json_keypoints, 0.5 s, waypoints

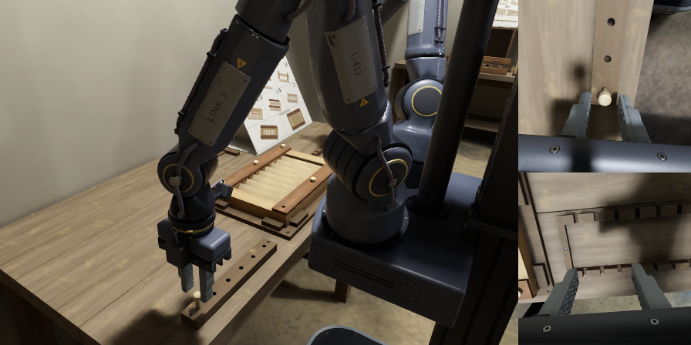R 325 -377 964, 0 0 -100, 0 -100 0, 60. L 241 422 885, 0 0 -100, -100 0 0, 30. Base. Camera -97 773 1338, 48 -76 -44, -84 -55 2
{"right": {"points": [324.5, -377.3, 1083.7, 324.4, -337.6, 963.6, 324.6, -417.3, 963.8]}, "left": {"points": [241.7, 422.4, 1005.2, 216.1, 422.5, 885.2, 266.6, 422.4, 885.1]}, "base": [0.0, 0.0, 0.000]}

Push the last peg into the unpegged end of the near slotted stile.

{"right": {"points": [324.4, -377.4, 1083.6, 324.5, -337.7, 963.6, 324.7, -417.4, 963.7]}, "left": {"points": [241.4, 422.2, 995.9, 230.8, 422.4, 875.9, 251.3, 422.3, 875.8]}, "base": [0.0, 0.1, 0.000]}
